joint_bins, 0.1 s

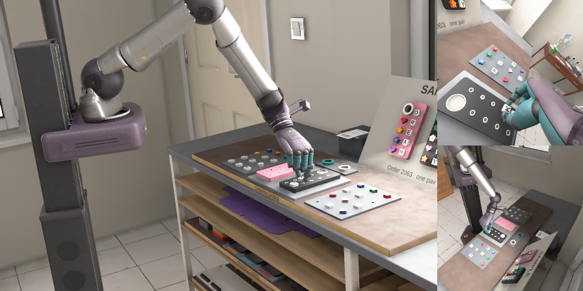R joints 24 61 31 97 87 -56 -43, 564 -111 65, 0 0 -100, 34 -94 0, 6, tips 15 31 124, 16 59 126, 7 45 62, -10 42 56, -22 41 51. Torso joints 831. Base. Camera 145 -1604 639, 12 95 -29, 98 -16 -10

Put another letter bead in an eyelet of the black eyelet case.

128 129 128 127 128 128 128 0 128 128 128 128 128 128 128 128 128 128 128 128 128 128 128 128 128 128 128
